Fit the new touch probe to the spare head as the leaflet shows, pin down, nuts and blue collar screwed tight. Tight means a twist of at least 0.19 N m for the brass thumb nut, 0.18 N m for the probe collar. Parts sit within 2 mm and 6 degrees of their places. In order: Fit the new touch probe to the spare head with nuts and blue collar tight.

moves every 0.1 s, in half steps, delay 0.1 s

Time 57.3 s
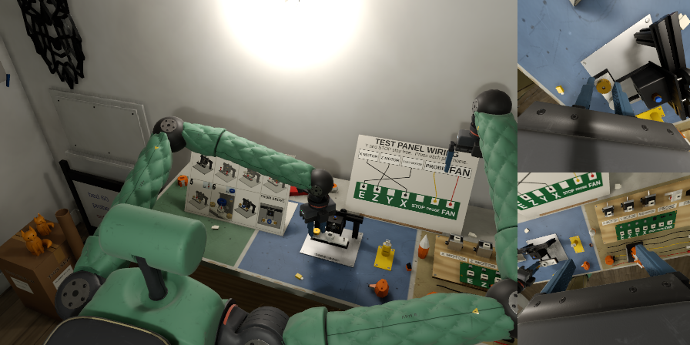C536 R643681482500600500592500460110e618681371 L537748496500600500585501552033e418660528

hold
hold
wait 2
L497496499500502500490
hold
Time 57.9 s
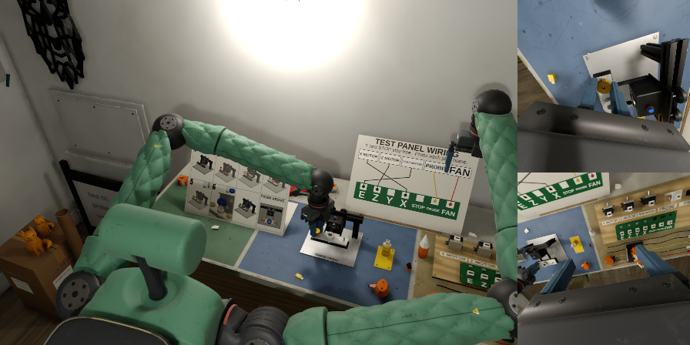C536 R643681482500600500592500460110e618681371 L537748496500600500580500560024e418659527

hold
L497496499500544500500e511530511
L497496499500590500500
L497496499500610500500e507556523
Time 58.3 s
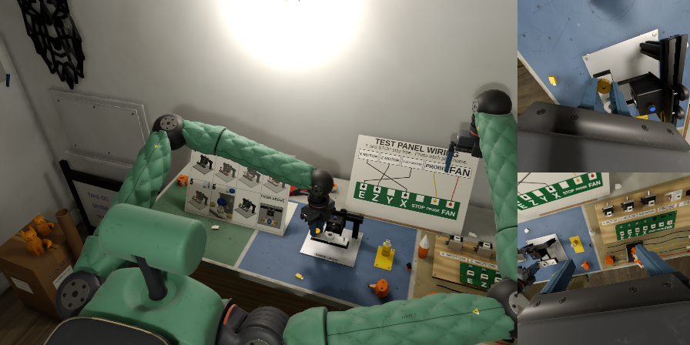C536 R643681482500600500592500460110e618681371 L537748496500600501591500541024e418664529

L497496499500612500500
L497496499498610501500e510556520
L497496499498608501500
L497496499500612500500e510552515
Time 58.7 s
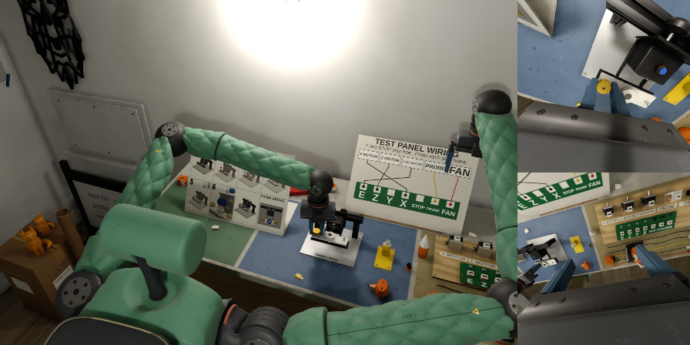C536 R643681482500600500592500460110e618681371 L537748496500600500592500460024e417673534

L497496499500608500500
L499496498500608500500e512544510
L499496498500612500500
L499496498500610500500e512542508
